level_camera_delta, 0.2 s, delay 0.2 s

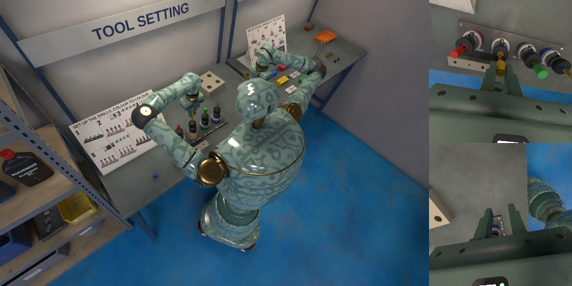R 297 823 953, 1 100 0, 66 0 -75, 30. L -57 861 760, 0 100 -1, 78 1 63, 17. Base. Camera 1069, 6 83 56, 100 -7 0

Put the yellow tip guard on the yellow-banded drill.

R500500500 L500506499500500500484
